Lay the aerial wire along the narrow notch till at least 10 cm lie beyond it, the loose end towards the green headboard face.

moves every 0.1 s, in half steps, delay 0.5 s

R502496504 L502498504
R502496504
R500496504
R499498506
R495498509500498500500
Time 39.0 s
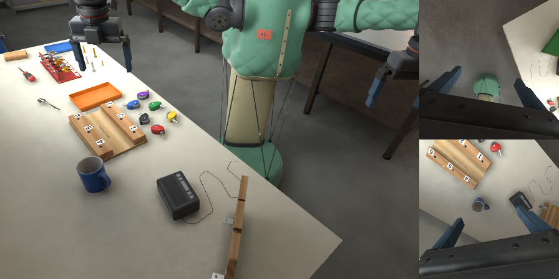C541 R436591422500600500600500501110e403530546 L617593393500600500400500499110e713557473

R491500511
R487500513498498499500e500502496
R484502514498498499500e498502499
R482502517498496499500e496506500 L503496502
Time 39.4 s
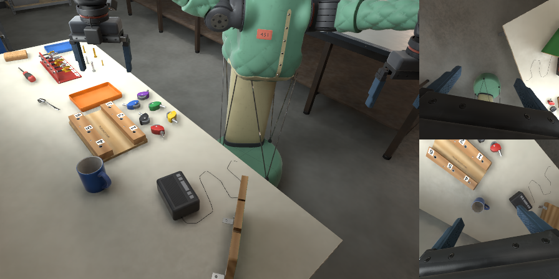C541 R435591423500600500600500501110e403530546 L617593393500600500400500499110e713557473

R481504519498496499500e495510501
R478508521499496497500e493512503
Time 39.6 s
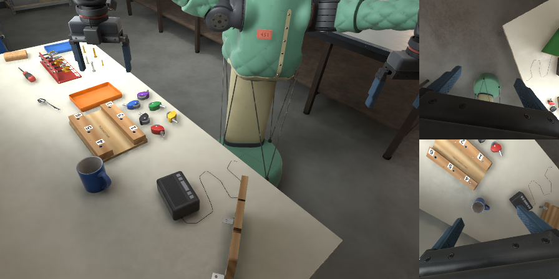C541 R435591423500600500600500502110e402531547 L617593393500600500400500499110e713557473

R475510522499494497500e492514505
R474510524499492497500e491514506
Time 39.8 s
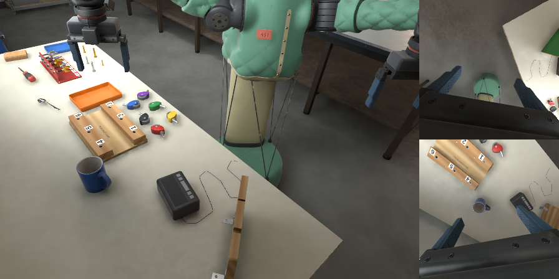C541 R433592424501600500600499503110e401531548 L617593393500600500400500499110e713557473

R475514525499492497500e490518508
R476516528499492497500e488522509
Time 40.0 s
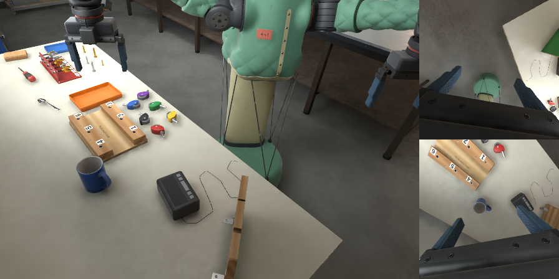C541 R431593425501600499600499504110e400533550 L617593393500600500400500499110e713557473

R475520529498492496500e486526512
R475522529498492496500e486524515
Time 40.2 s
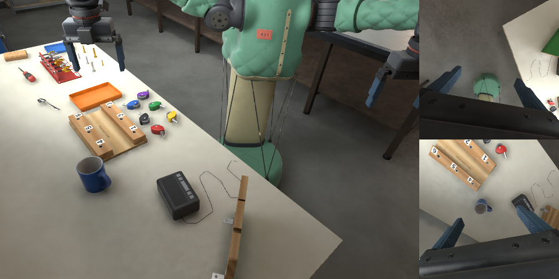C541 R429594427502600499600498505110e399534552 L617593393500600500400500499110e713557473

R476524528498490496500e487526513
R478528529498488496500e487532511
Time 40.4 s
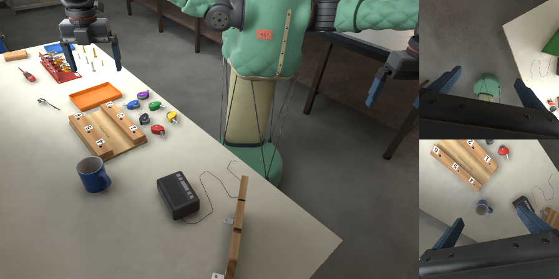C541 R426595429503600499600497508110e397537555 L617593393500600500400500499110e713557473

R482532529499486495500e485536509
R486534527499486495500e485538509
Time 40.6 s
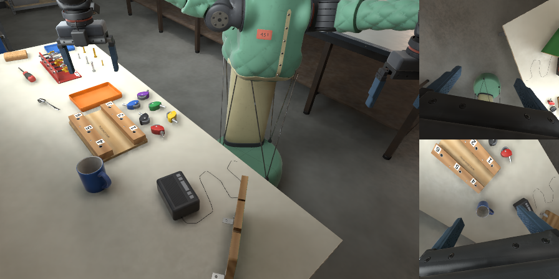C541 R423597432505600498599496511110e395540558 L617593393500600500400500499110e713557473

R489536526497484493500e485540509
R492540525497484493500e486542508
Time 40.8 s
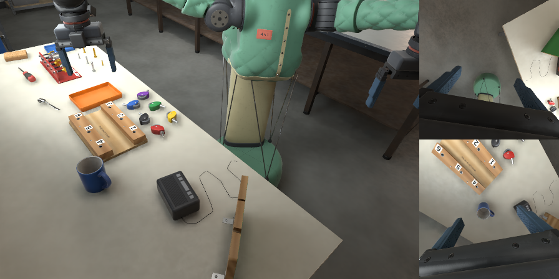C541 R420600435506600498599494514110e393543561 L617593393500600500400500499110e713557473

R497540524497482493500e487544506
R503544523497480493500
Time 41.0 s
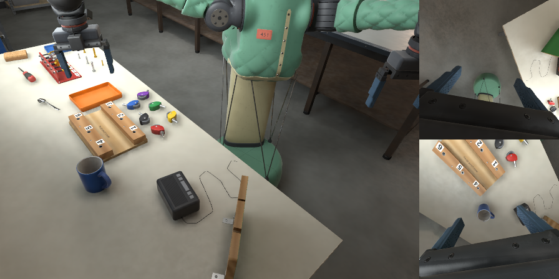C541 R418603437508600497598493519110e391548564 L617593393500600500400500499110e713557473

R507546519497480493500
R513548517495478492500
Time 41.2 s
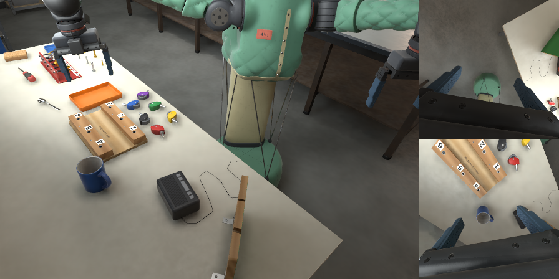C541 R416607440511599497597490524110e389553567 L617593393500600500400500499110e713557473

R519548514495478492500e487564494
R527548509495476492500e486578489
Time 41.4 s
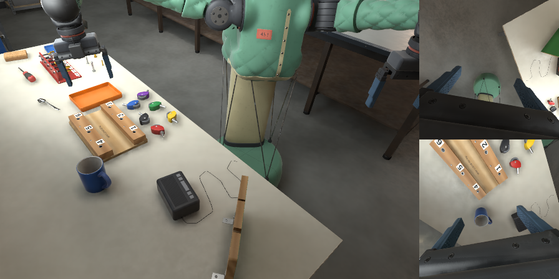C541 R415612442513599496595488530110e387558570 L617593393500600500400500499110e713557473

R532548505495474492500e486590480
R538548502493472493500e489596477
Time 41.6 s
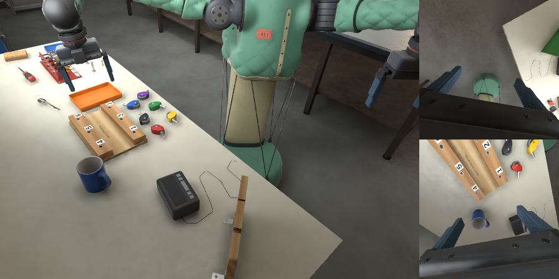C541 R415617444516599496592486537110e385563571 L617593393500600500400500499110e713557473

R545548499493472493500e491600473
R551546496493470493500e492604463
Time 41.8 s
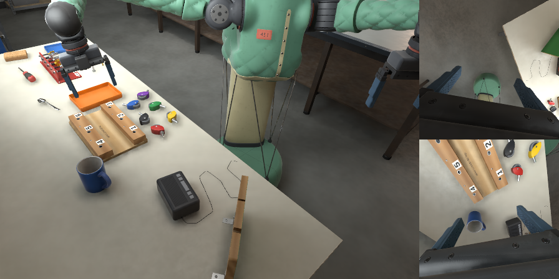C541 R416622445519598496588484544110e384568573 L617593393500600500400500499110e713557473

R556544492493468493500
R558538489493470493500
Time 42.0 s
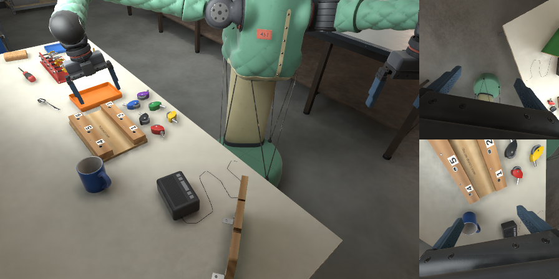C541 R418628445523597496584483552110e383573573 L617593393500600500400500499110e713557473

R560540490491470495500e503588453
R563536489493468496500e505578449
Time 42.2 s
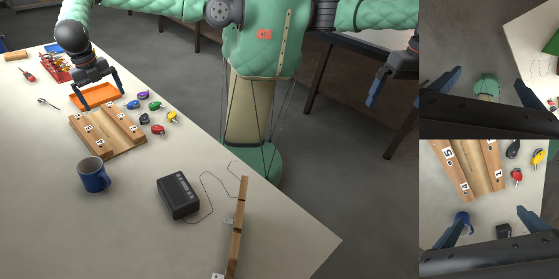C541 R422633445526597496578482560110e382579572 L617593393500600500400500499110e713557473

R567532487493468496500e509574442
R573530484492464498500e510570441
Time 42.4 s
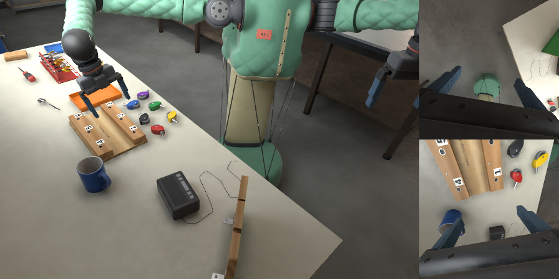C541 R427639445528596497570481569110e381587570 L617593393500600500400500499110e713557473

R573528484492466498500e513564440
R572524485492468498500e515552441
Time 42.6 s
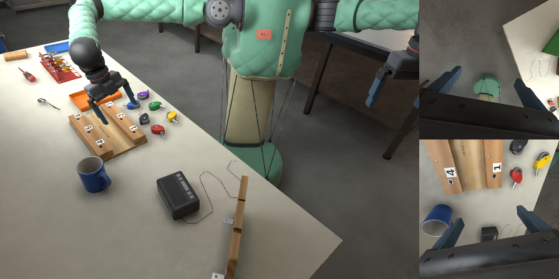C541 R433643443531595498561482577110e381594567 L617593393500600500400500499110e713557473

R574522486491466499500e517548438
R574516486490466501500e519540434
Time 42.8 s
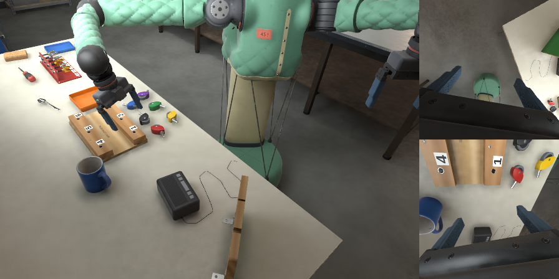C541 R439647442533594499553483583110e382600564 L617593393500600500400500499110e713557473

R577514486491466499500e521536431
R577510486493466500500e523530427
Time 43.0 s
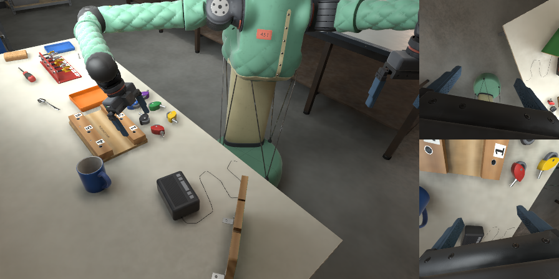C541 R446651440534594500541485590110e383606558 L617593393500600500400500499110e713557473

R577506486492464502500e525528428
R576504488489466503500e526522431
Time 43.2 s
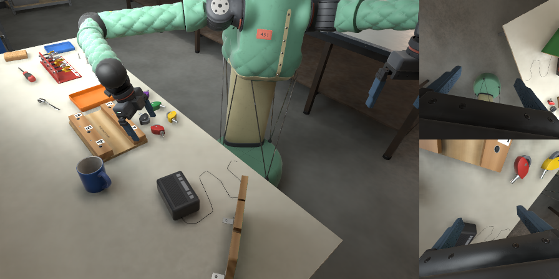C541 R454654438535594502530487594110e384610553 L617593393500600500400500499110e713557473

R575504489489466503500e526514431
R572500493491466504500e525508433
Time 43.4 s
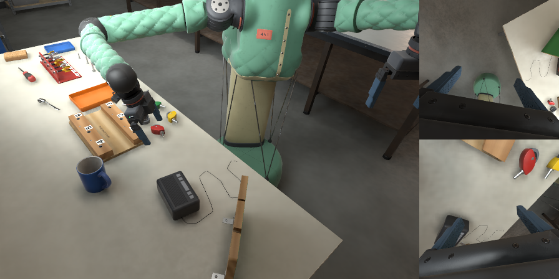C541 R461656437534594503518490598110e385614548 L617593393500600500400500499110e713557473

R571496492492466505500e529508429
R568496492492468505500e531504430
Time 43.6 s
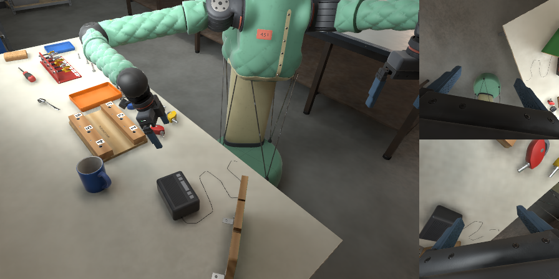C541 R469658435534594505506493600110e387616541 L617593393500600500400500499110e713557473

R566496496492468505500e528496435
R560494497491468506500e530492436
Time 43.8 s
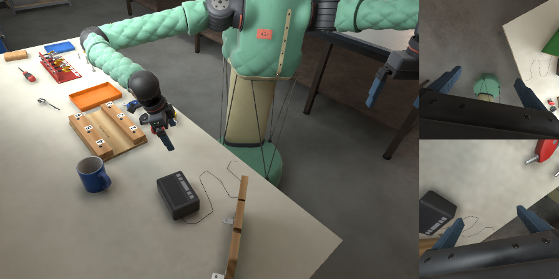C541 R477659433532595506493496600110e389618535 L617593393500600500400500499110e713557473

R559492496491468506500e531492437
R555492498491472506500e531490442
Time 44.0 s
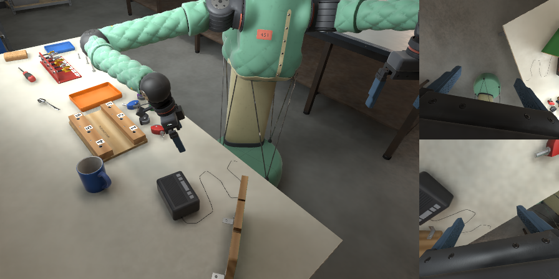C541 R484659432530595507480499598110e392618529 L617593393500600500400500499110e713557473

R552492499491472506500e529486445
R549492500491472506500e532484444
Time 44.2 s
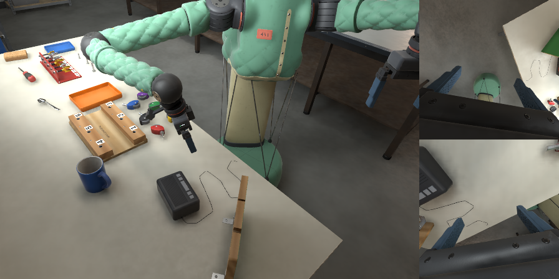C541 R492659431528596508468502595110e394618523 L617593393500600500400500499110e713557473

R545490499493474507500e530480448
R541490502493476507500e529484452
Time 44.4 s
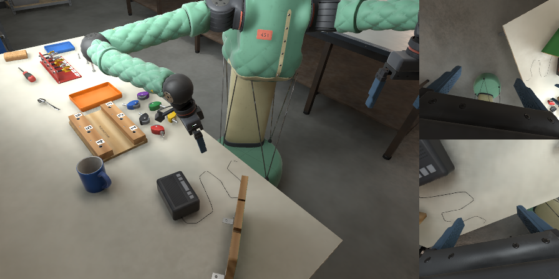C541 R498659431525597508457503590110e397616517 L617593393500600500400500499110e713557473

R538490502493478507500e527480456
R536492503495478509500e526478457
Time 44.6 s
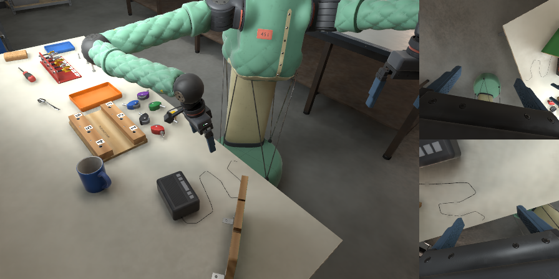C541 R504658430521597508448505585110e399615512 L617593393500600500400500499110e713557473

R531490503496478507500e527480460
R529490502496480507500e525482463
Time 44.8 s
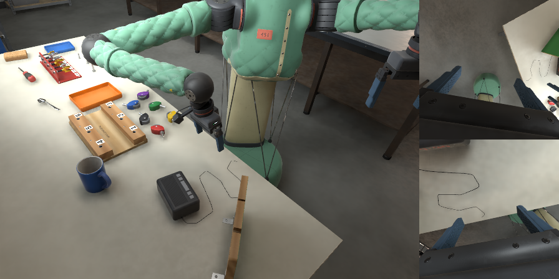C541 R509658430518598507439506579110e402612507 L617593393500600500400500499110e713557473

R527492502496482507500e523482467
R522492502496484507500e520482470
